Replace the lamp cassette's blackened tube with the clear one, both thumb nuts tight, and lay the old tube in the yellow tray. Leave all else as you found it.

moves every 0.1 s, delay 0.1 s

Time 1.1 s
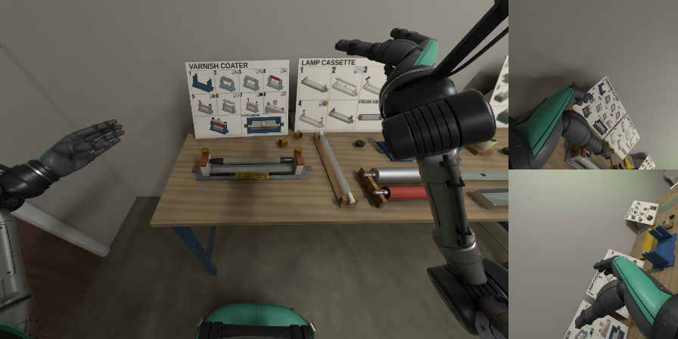C547 R550517343464492593593497536096t515488623i521606624m504606625r487607622l472604602e591586262 L407561341591488540539489408096t515512623i521394624m504394625r487393622l472396602e414600234

hold
R500497499e490505499 L500497500
R500490499e472510496 L500490499e499492499
R500482498501500500500e458507492 L500482499501500500500e499483499
R500475498e453500491 L500476499e499477498
R500471498e451492493 L500472499e498474499
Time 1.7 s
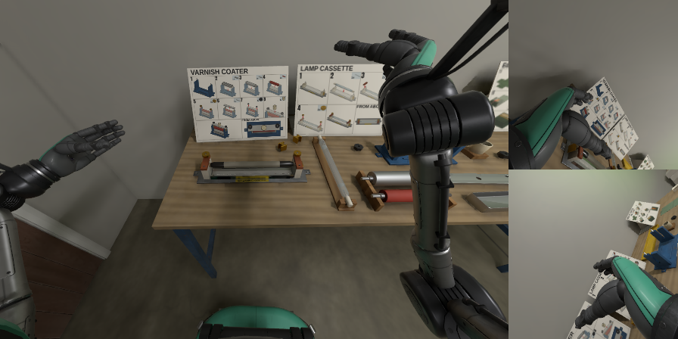C546 R550516345464491593593497536096t515488623i521606624m504606625r487607622l472604602e581593263 L408560343591488540539490408096t515512623i521394624m504394625r487393622l472396602e414602235

R500473499e457487493 L500473499e498474499
R500476500e465484492 L500475500e499475499
R500479501e472483491 L500478500e500476499
R500479501e474482491 L500479500e500477499
R501479500e473481491 L500479500e500477499
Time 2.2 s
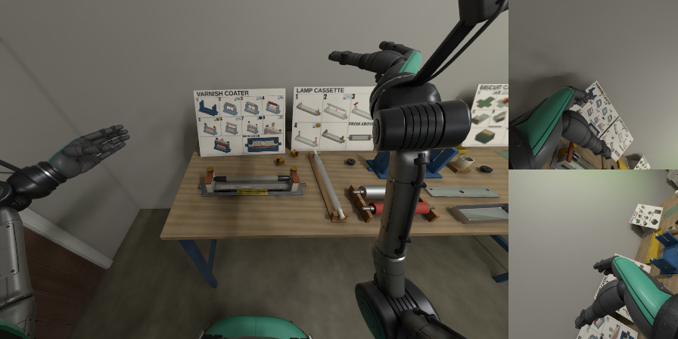C543 R550516349464491593593497536096t515488623i521606624m504606625r487607622l472604602e562600265 L408560348591488540539490408096t515512623i521394624m504394625r487393622l472396602e413602240

R501480500e472480491 L500480500e500477499
R500480501e471479491 L500480500e500477499
R500481501e469478490 L501481501e500477499
R500484501e467478487 L501483501499500500500e501477498
R500489501e466480484 L500489500e502481498
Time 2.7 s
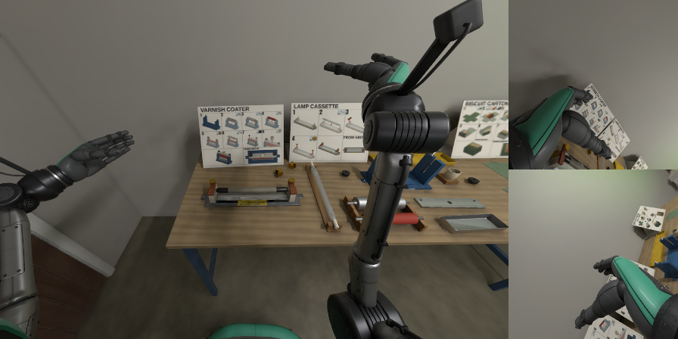C541 R551518353464491593593497536096t515488623i521606624m504606625r487607622l472604602e547601264 L408562352591488540539490408096t515512623i521394624m504394625r487393622l472396602e413602243

R500496501e470487488 L500496500e502490498
L500501500
hold
hold
hold
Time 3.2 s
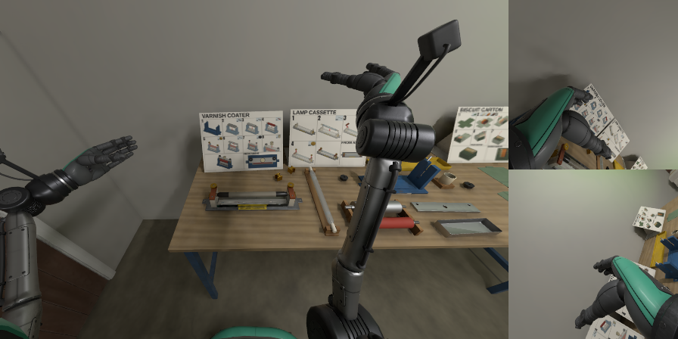C541 R550520355464492593593497536096t515488623i521606624m504606625r487607622l472604602e537600260 L408565353591488540539489408096t515512623i521394624m504394625r487393622l472396602e414602243

hold
Re509501503
Re515502504
hold
hold
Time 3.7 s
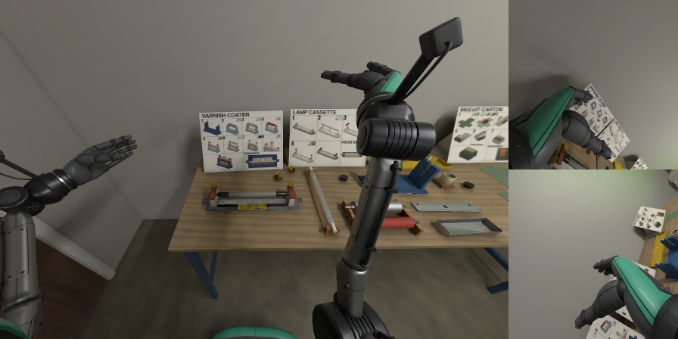C541 R550520355464491593593497536096t515488623i521606624m504606625r487607622l472604602e540600261 L408564353591488540539489408096t515512623i521394624m504394625r487393622l472396602e414601243

hold
hold
B502500500
B509500502
B518500504
B527500506
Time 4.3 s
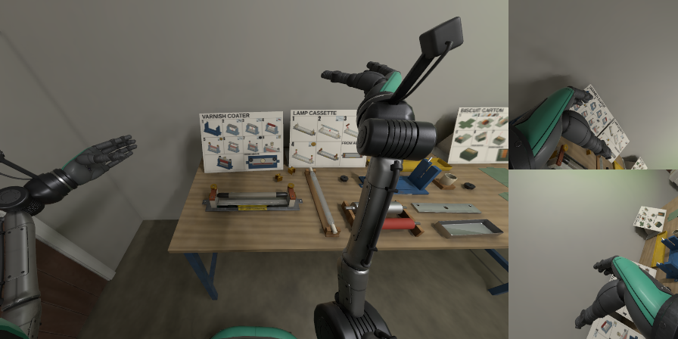C540 R550520355464491593593497536096t515488623i521606624m504606625r487607622l472604602e540601262 L408564353591488540539490408096t515512623i521394624m504394625r487393622l472396602e414602244

R500502506499500500500 B534500507
B539500508
B540501509
B538501509
B533500508
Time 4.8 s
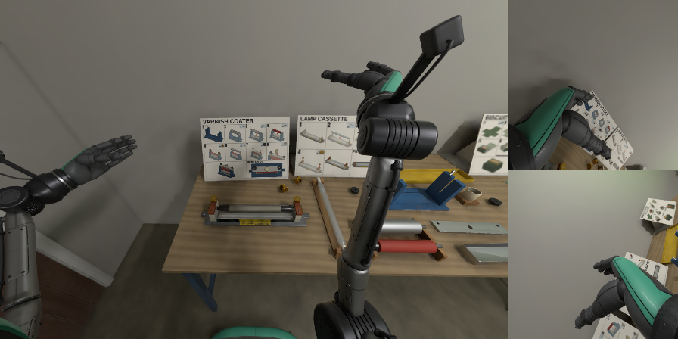C541 R550520355464492593593498536096t515488623i521606624m504606625r487607622l472604602e540600259 L408564352591488540539489408096t515512623i521394624m504394625r487393622l472396602e414601241

B527500506
B519500504
B510500502
hold
hold
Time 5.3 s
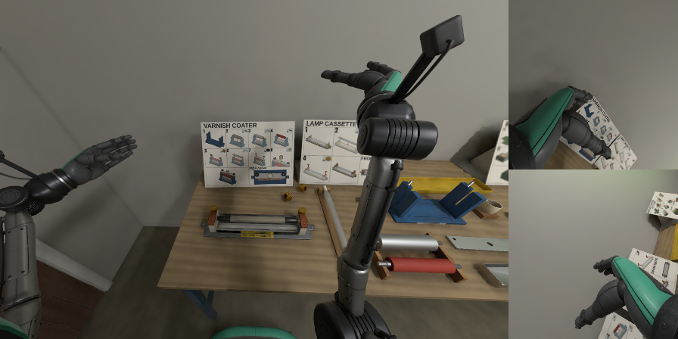C541 R550520355464492593593497536096t515488623i521606624m504606625r487607622l472604602e540600261 L408565352591488540539489408096t515512623i521394624m504394625r487393622l472396602e414601242

hold
hold
hold
hold
hold
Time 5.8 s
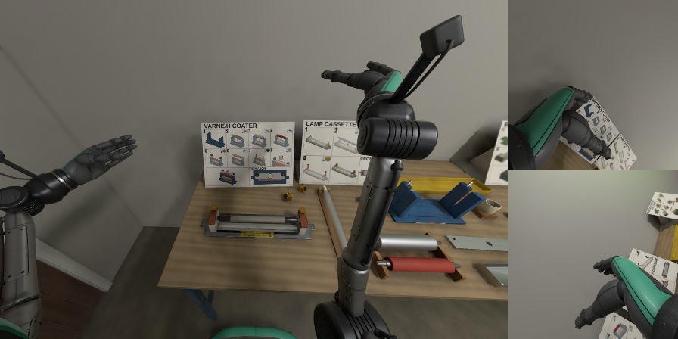C541 R550520355464492593593497536096t515488623i521606624m504606625r487607622l472604602e540600261 L408564353591488540539489408096t515512623i521394624m504394625r487393622l472396602e414601243

hold
hold
hold
R510507505501498496500t500505501i500495501m500495500r500495500l500497502e529506498 L504503500499501504500t500495501i500505501m500505500r500505500l500503502
R519515509501495492500t500510501i500490501m500489500r500489500l500492504e559509493 L509507500499502508500t500490501i500510501m500511500r500511500l500508504
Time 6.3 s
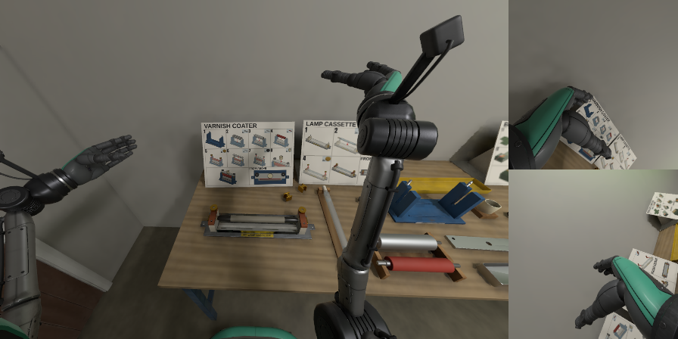C541 R551521355463492592593495537096t515489623i521604625m504605625r487606622l472604603e544601261 L408565353591490539538489408096t515511623i521396625m504395625r487394622l472396602e414601243

R528523512500492489500t500511501i500488501m500488500r500488500l500491504e581507484 L515510499499503511500t500489501i500512501m500512500r500512500l500509505
R530527512499490487500t500513500i500488500m500488500r500488500l501492504e580501477 L519511499498504514500t500487500i500512500m500512500r500512500l500508504
R527530510497490485500t500512500i500489500m500488500r500488500l501494503e569496473 L519513499498504516500t500488500i500511500m500512500r500512500l501507503
R520531507495491484500t500512500i500489500m500488500r500488500l500491503e558492472 L518514499498504517500t500488500i500511500m500512500r500512500l501509502
R512530503494491484500t500513500i500489500m500488500r500488500l500489502 L517514499498504517500t500487500i500511500m500512500r500512500l500511502
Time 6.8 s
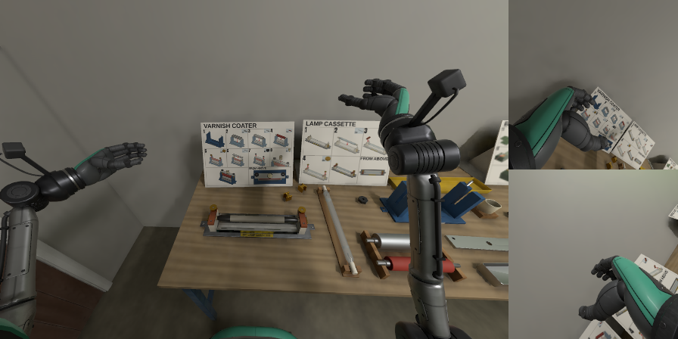C541 R563535360448506585582476552063t515508624i521585626m504586625r488586622l473591609e579601250 L417572352593514534535496406063t515492624i521415626m504414625r488414622l473410609e410600241

R506530501492491484500t500502500i500500499m500499500r500495500l500492500 L518514499497504517500t500498500i500500499m500500499r500505500
R502529499491492485500t501514499i500494500m500497500r500496500l500495499 L519513499498504516500t501486499i500506500m500503500r500505500l500506500
R499529497490493485500t500499500i500497500m500497500r500498500l499503499 L518512499498504517500t500501500i500503500m500502500r500502500l500501500
R494528495489493485500t500503500i500495500m500495500r500496500l499502499 L518513499498504517500t500497500i500505500r500504500l500504500
R490527494488494485500t499499500i500497500m500495500l500498499 L518513499498504517500t499501500i500503500m500505500
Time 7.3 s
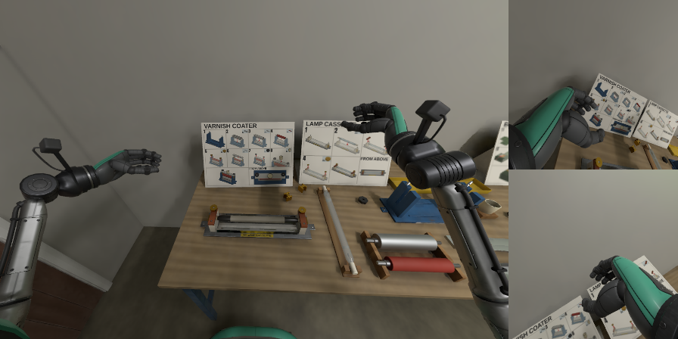C541 R564550360442531575568466566046t515518624i521578625m504579625r488579622l472583610e596595242 L425579351588539527529501404046t516482624i521422625m504420625r488422622l472419609e407598240

R487526493488494485500t501518497i500492499m500497499l500494499 L518513499498504516500t501485497i500507499m500503499
R486526493488494486500t500501500i500498500m500498500l500500499 L518513500497504517500t502469492i500516497m500507498
R485526493487494486500t501509498i500494499m500496499l500498500 L518513500497504517500t500498500i500502500m500501500
R485526492487495486500t499492501i500503500m500500501e516483507 L519513499498505517500t499512502i500495501
R485526492487495485500 L519514499498505517500
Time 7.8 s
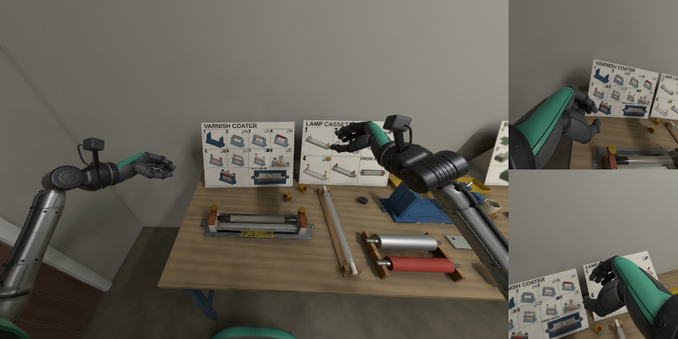C541 R557565355446560560551467579033t516525623i521572625m504574625r488576622l472579609e606586241 L434587351574565519521504402023t516467622i521432624m504426624r488424622l472422610e402595241

R484527493488494486500i500504501 L520514499498504516500
R485527494488494486500m500501500 L519513500498504516500
R485528494488494486500 L519514499498504517500
R486528494488493485500 L519515499498504517500
R486529494488493485500 L520516499498504517500
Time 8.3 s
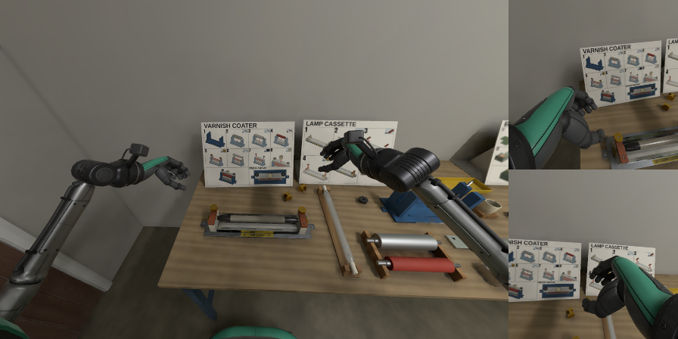C541 R550580351460582540536474590042t515519624i521576626m504576626r488576622l473578609e610580247 L443595350553584511513505401042t515482624i521425625m504425625r488424622l472422610e399592245

R488530495488493486500 L521516499498504517500
R488530496489493486500 L521516499498504516500
R490530498489492486500 L521517499498505516500
R491530498490492486500 L521518499497505516500
R492532499490491486500 L521519499498504516500
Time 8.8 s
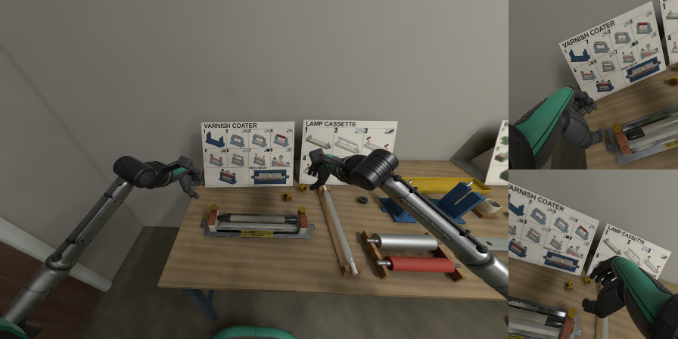C541 R545597348481597515517488598042t515518624i521575626m504576626r488576622l473578609e606580257 L453606350524597504503503400042t515482624i521425625m504425625r488424622l472422610e401591255

R492534499490492486500 L521519499498504516500
R493535499491493488500 L519519499499503514500
R494534499493494490500 L515518499499503511500
R497528500496496494500 L511517499499502508500
R498522499498498497500 L507515499499501505500
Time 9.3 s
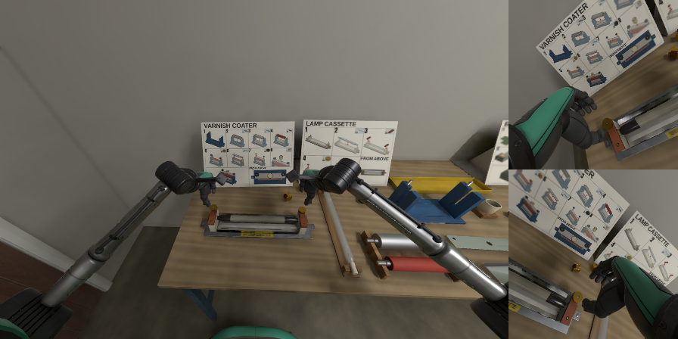C541 R543614347499600500504500600042t515518624i521575626m504576626r488576622l473578609e601583262 L461616349502600500497501400042t515482624i521425625m504425625r488424622l472422610e407592261

R500513499 L504509499
hold
L500500500
hold
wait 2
R507507502 L507505504
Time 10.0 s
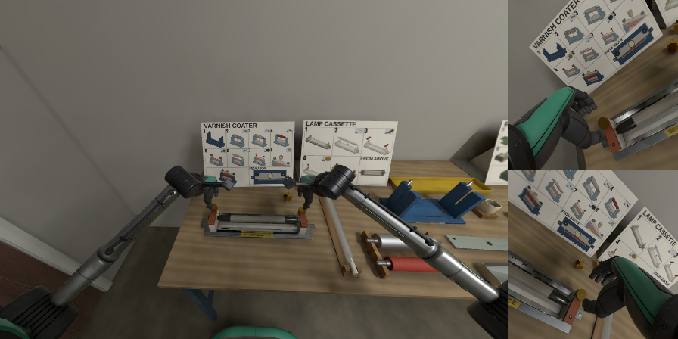C541 R543618347500600500503500600042t515518624i521575626m504576626r488576622l473578609e600584261 L462618349500600500497500400042t515482624i521425625m504425625r488424622l472422610e408593261

R514514503 L513510508
R518520504500501500500 L517515509
R517521504 L515517508
R511521503 L510518505
R505519498 L505516499
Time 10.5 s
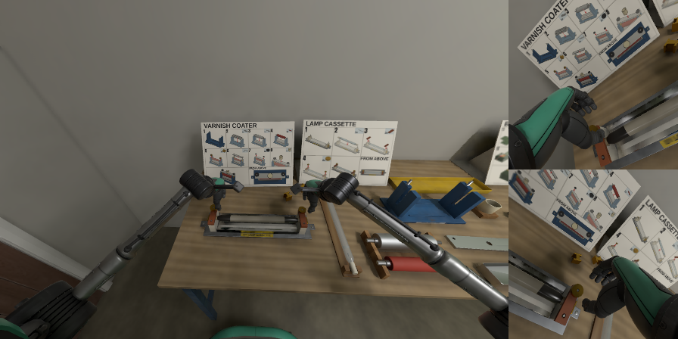C541 R549626348500600500504500600042t515518624i521575626m504576626r488576622l473578609e602583258 L468625353500600500497500400042t515482624i521425625m504425625r488424622l472422610e413595264

R498511483e507498488 L505510482
R495504470 L506504467500499500500
R487499475 L496499472
R480500488 L484499488
R473500498 L474501499r500507499
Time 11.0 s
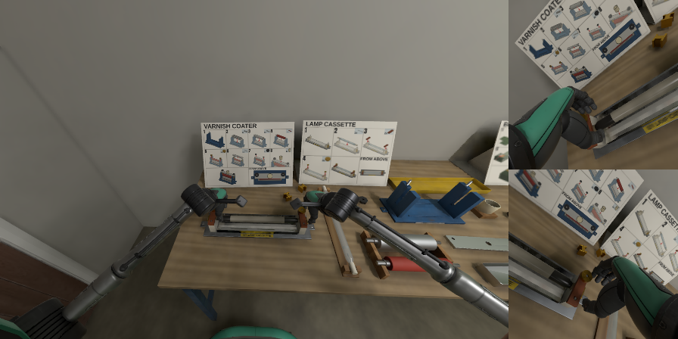C541 R548630340501600501505499600045t515518624i519581626m504576626r488576622l473578609e605584253 L468628344500600501498501400042t515482624i521425625m504425625r488417622l472422610e411597258

R468500499i502490499 L470503500r499509499
R467500498i502486499 L468504499m499502500r499508500
R469500499i501488499m502493499 L469504500m498507500
R483499514i500498500m501489498 L478504513m499509500r500499500
R501499529i500502500m500495499r502491499 L490501527i498510500m500503500r500498500
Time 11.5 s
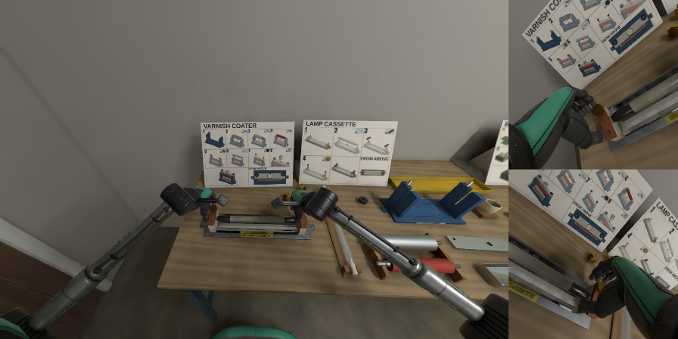C541 R535630341500600500504500600041t515518624i521571625m504576626r486582622l473578609e597589257 L456628345500600500498500400046t515482624i522418626m504424625r488427622l472422610e404593253

R522499527i500504501m500499500 L509499527500500500500i499505500m500500499
R534500514m500502500r500499500 L523499517i500501500m500499500r500499500
R536500501 L533499504i500499500m500499500e518505514
R530498492e523488486 L536498495
R518499479t495505500r500501500 L529498479t506493501
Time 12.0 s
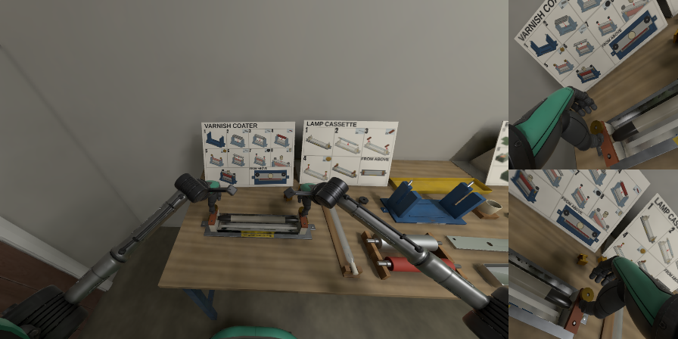C541 R547630349500600500504500600046t518514625i521575626m504575625r488575622l473578609e599586259 L464628353500600500497500400046t512486624i521425626m504425625r488424621l472422610e411594262

R502500468 L516499467t502497500
R487501475t500501500 L497500473t500499500
R478499489 L482500488
R472500498 L473501498
R468500499i502492499 L469503500r499507500
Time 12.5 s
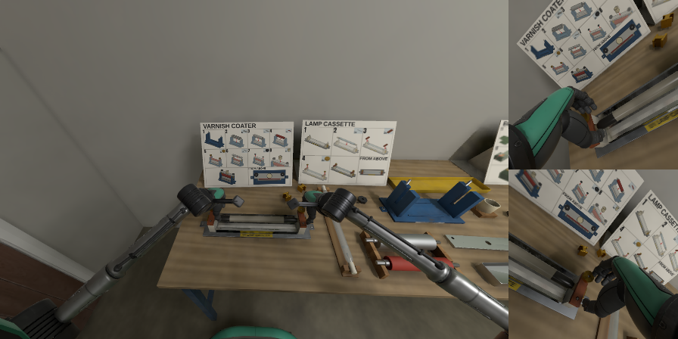C541 R545630340500600501505499600047t515519624i519585626m504575625r488576622l473578609e603585253 L466627344500600501497501400042t515482624i521425626m504425625r489418622l472422610e409596257

R467500498i502487498m500499500 L468504499r498507500
R468500499i500488498m502493499 L469504500m498508499
R483500514i500497500m502490499 L477504513m499509499r499500500
R501499529i500502501r502491499 L490501527i499510499m500503499r500499500
R522499527m500499500 L509499527m500499500r501498500
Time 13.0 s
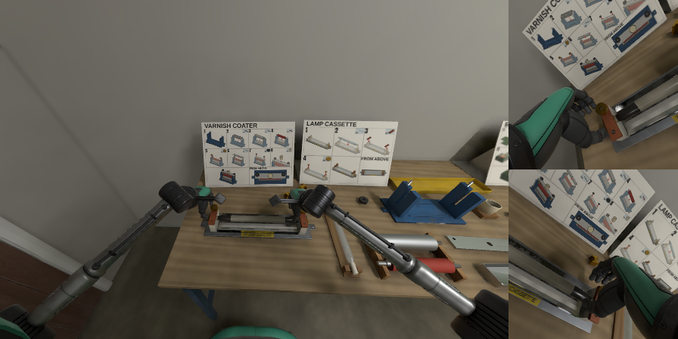C541 R537630347500600500504500600040t515519624i521573625m505574625r488576622l473578609e595589261 L456628350500600500497500400041t515482624i521424626m504426625r487425622l472422610e405592258

R534500514m499501500r500499500 L524499517i500501500
R536500501e523487488 L533500504i500499500
R530498491 L535498495
R518499479t494505499r500501500 L529498479t506493500
R502501468 L517499467
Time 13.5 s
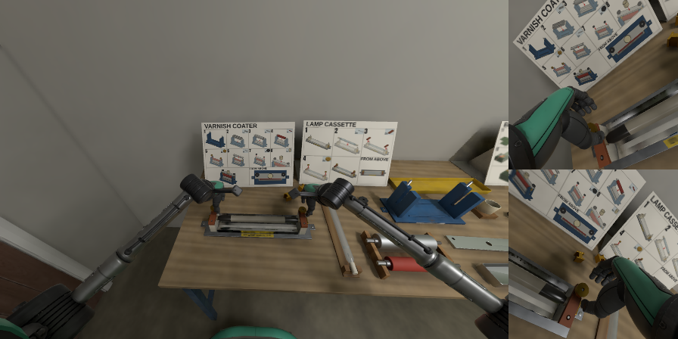C541 R550630346500600500504500600042t515518624i521575625m504575625r488575622l473578609e603584256 L469628351500600500498500400042t515482624i521425625m504425625r488424622l472422610e413596262

R488501475t500501500 L497500473t501499500e486500483
R479499490t501500500 L482500488
R472500499 L473501499r499503500
R467500499i502492499 L469503500r498507500
R467500497i502487499 L468504499r498507500
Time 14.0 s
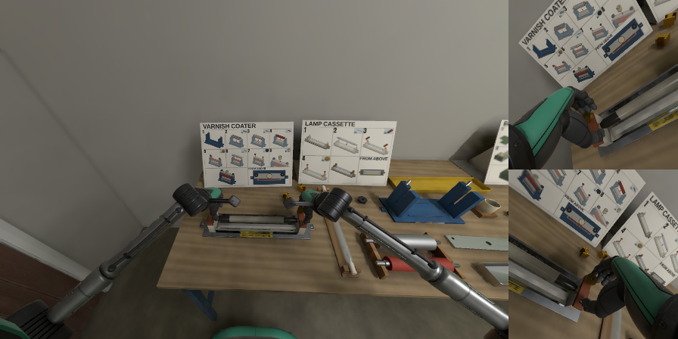C541 R543630341500600501505499600047t515519624i520584626m502578625r488576622l473578609e601586254 L464627344500600502497502400043t516481624i521425625m505421625r488421622l472422610e406595256

R469500499i500489499 L469505500m499507500
R483500514i500498500m502490499 L478505513m500508499r500500499
R501499529i500502501r502491499 L490503527i498509500m500503500r501499500
R521499527m501499500 L508499528m500499500r501498500
R533500514m500501500r500499500 L523499517i500501500m500499500
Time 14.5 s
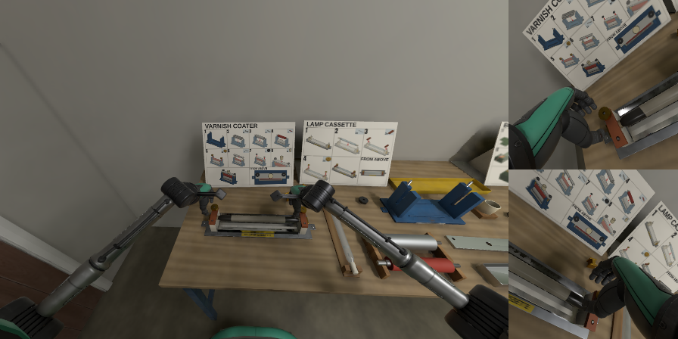C541 R538630349500600500504500600040t515519624i521574625m504574625r488576621l473578609e595589261 L456628352500600500498500400041t515481624i521425625m504426625r487425621l472422610e405592258

R536500500e523488489 L533500504i500499500m500499500
R530499491 L536498494
R519499479t494504500 L530498479t506493500
R502500469 L517499467
R488500476t499500500 L497500473t500499500
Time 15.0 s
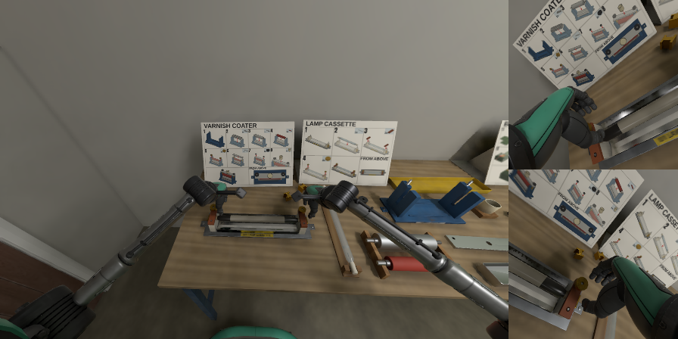C541 R550630344500600500504500600042t515518624i521575626m504575625r488575621l473578609e603584255 L469628348500600500498500400042t515482624i521425625m504425625r488424622l472422610e413595262

R478500489 L481500488t499500500e482494488
R472500498 L473501498
R468500499t501500500i502492499 L469503500r498507500
R467500498i502487499 L468504499r498507500
R468500499i500488498 L469504500m498507500
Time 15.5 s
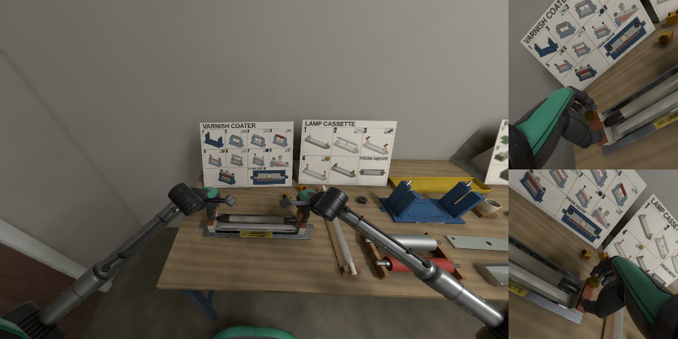C541 R540630340500600501505499600048t515518624i521579626m502584626r488575621l473578609e599587254 L461627344500600502497502400045t515481624i521424626m505418626r488424622l472422610e405594255

R482500514i500497500m502490499 L478505513m499508499r500500499
R501500529i500502500r502492499 L490504527i499509499m500503499r501498500
R522499527m500499500r501495499 L508500528m501500500
R534500514m500501500r500499500 L523499517i500501500m500499500
R536500500e523488489 L534499504
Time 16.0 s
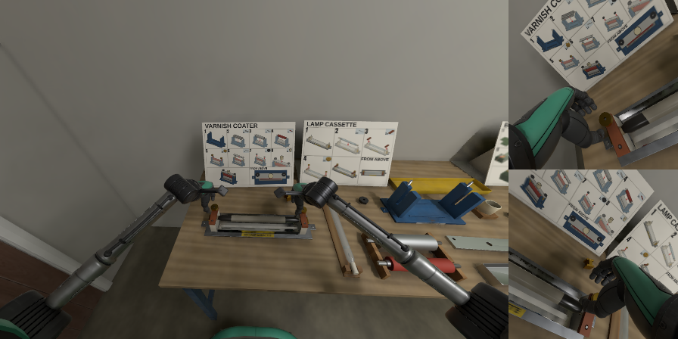C541 R541630349500600500504500600041t515518624i521575625m504574625r488575621l473578609e595588261 L458628353500600500497500400041t515482624i521426625m504426625r488424622l472422610e406592259

R530499491t498501500e523488486 L536498494t503498500m500499500
R518499479t494505499r500501500 L530498479t507493500i500499500
R502500469t498502500 L516499467t503497500
R487500476 L496500473t501499500
R478500489 L481500488
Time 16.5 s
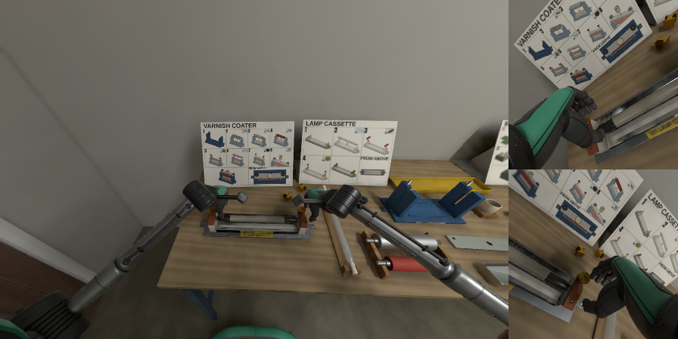C541 R549629340500600500504500600042t514518624i521576625m504575625r488576621l473578609e604584253 L470627345500600500498500400042t516481624i521425625m504425625r488423622l472422610e411596260

R472500498 L473501498t499500500
R468500499i502492500 L470503500r498507499e481490492
R466500498i502487500 L469504499r498507499
R467500499i500488500 L469504500m498507500
R483501514i500496500m501490499 L478505513m498508500r500500501
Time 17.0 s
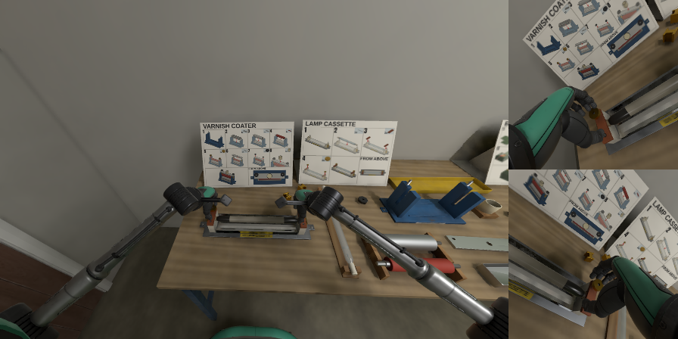C541 R537629341500600501505499600045t514518624i521575625m504581626r486582622l473578609e598588255 L459626344500600502497502400046t515481624i522419625m505421625r487425621l472422610e403593254

R499500529i500501500r502491500 L488505527i499507500m499503500r501499501
R507499527i500503500m500499500r501494500 L497501526m500499500
R505500513m500501500r500499500 Li500501500r500499500
hold
hold
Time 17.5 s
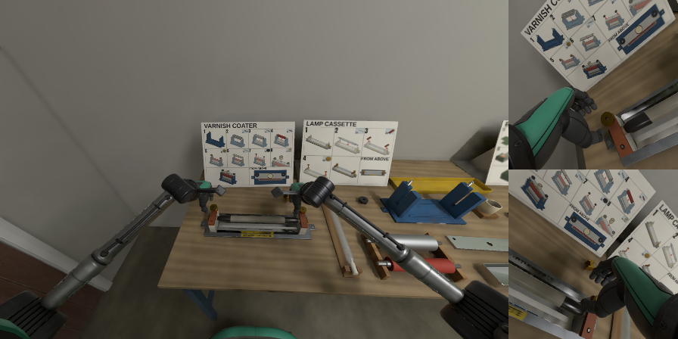C541 R537630349500600499504501600041t514518624i521575625m504575625r488575622l473578609e593589261 L455628352500600500498500400042t515481624i521425625m504425625r488424622l472422610e404592258

hold
hold
R515500502 L512500504
R530500502 L524500505
R536500498 L534499502
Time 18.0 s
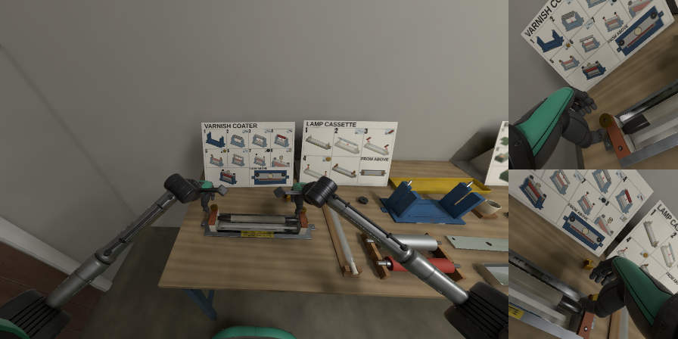C541 R542629350500600500504500600043t517517625i521575625m504575625r488576622l473578609e597587260 L459628353500600500498500400044t512484624i521425625m504424625r487424622l472422610e408593261

R531500492 L536498495
R518500479e521490481 L530498480t506494500
R502501469e517493480 L517500467t502497500
R487500475 L496500473t501500500
R478499489 L481500488
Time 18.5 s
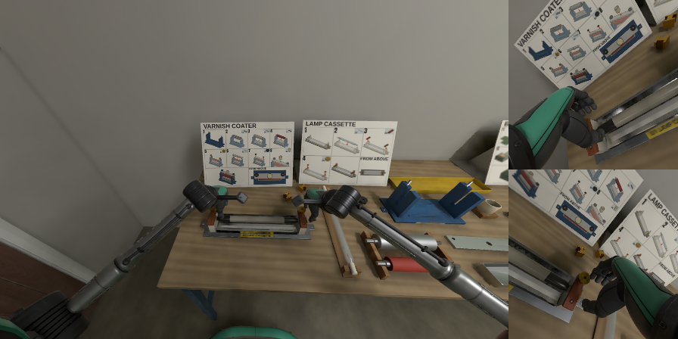C541 R548630340500600500504500600044t515518624i520578626m504575625r488576622l473578609e604584252 L469627344500600501498501400042t515481624i521425625m504424625r488421622l472422610e410596258

R472499498 L473501498r500504499
R468500499i502492500 L470503500
R467500498i502487499 L468504499m499503500r499507499
R468500499i501488499m502493499 L469504500m498507499r499503500
R483500514i501497500m502489499 L477504513m499508499r499500500e494494507
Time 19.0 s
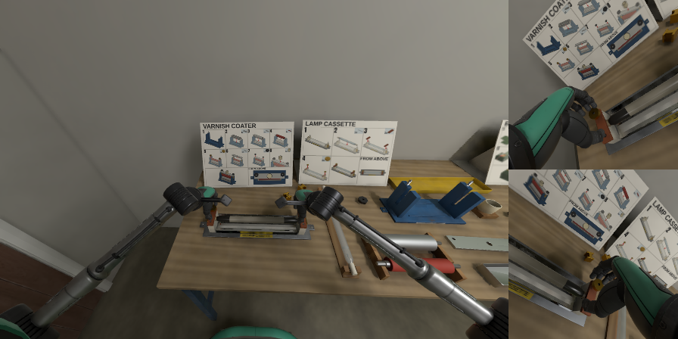C541 R536629341500600500505500600043t515518624i521573625m504578626r486583622l473578609e596589257 L457626345500600502497502400046t515482624i522418626m504423626r487426621l472422610e402592254

R501500529i500501500m501495499r502491499 L490504527i498508500m500503500r500499500e506497520
R521499528i500503500m500499500 L508500528i499505500m501500500
R533499514m500502500r500499500 L524500517i500501500
R536500500 L533499504m500499500
R531499491 L536498494
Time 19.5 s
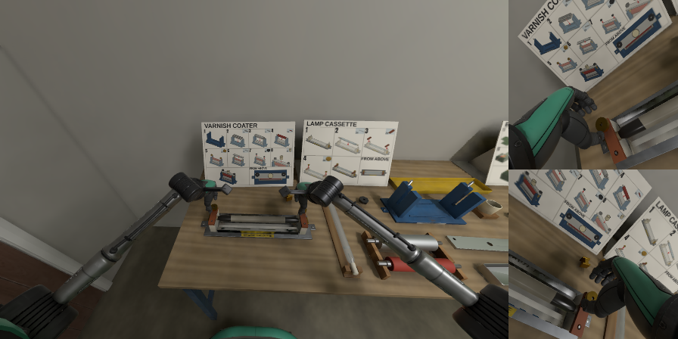C541 R544629349500600499504501600045t519515625i521575625m504574625r488575621l473578609e597587260 L460628353500600499498499400046t511487624i521426625m504425625r487425621l472422610e407592261

R518499478t495505499r500501500 L529498479t505493500i500499500
R502501469e517493479 L516500467t501497500
R487501475t500501500 L496500473
R478499489 L482499489
R472500498 L473502498
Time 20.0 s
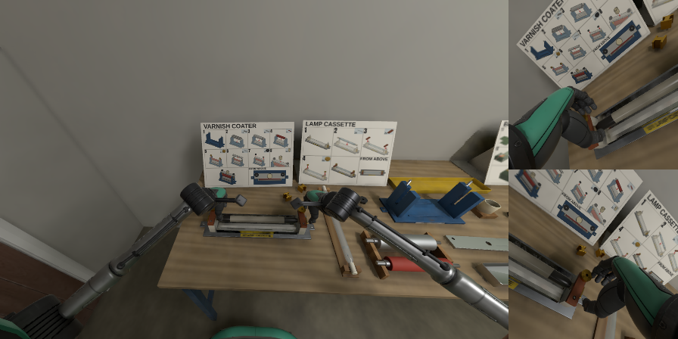C541 R547629340501600501505499600045t514519624i519583625m504575625r488576621l473578609e603585253 L467627344500600501497501400042t515481624i521425625m504425625r489418622l472422610e408595258

R467500500i502491500 L470503500r499507500
R466500498i502486500m500499500 L468504498r499507500
R468500498i500488499m501493499 L469504500r500503500
R484500514i500498500m501490499 L477504513m499509499r500499500
R503500529i500502500m500497500r501491499 L491502527i498510499m500503499
